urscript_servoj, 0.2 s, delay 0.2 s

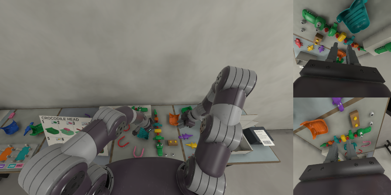R joints 25 46 -4 128 -122 -27 22, 380 -244 179, 10 38 -92, -97 22 -1, 29. L joints -29 2 91 58 52 16 -83, 385 -52 134, 18 -35 -92, 90 44 0, 29. Torso joints 796. Base. Head -2 49. Camera 20 -5 889, 65 -2 -76, -4 -100 0
servoj([0.4326, 0.7943, -0.0629, 2.2302, -2.1213, -0.4628, 0.3755]) # right
rq_move(176) # right
servoj([-0.5148, 0.0285, 1.5838, 1.0086, 0.9132, 0.2838, -1.4514]) # left
rq_move(176) # left
set_torso([0.796])
set_base([0.000, 0.000, 0.0000])
set_head([-0.0385, 0.8585])

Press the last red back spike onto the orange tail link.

halt
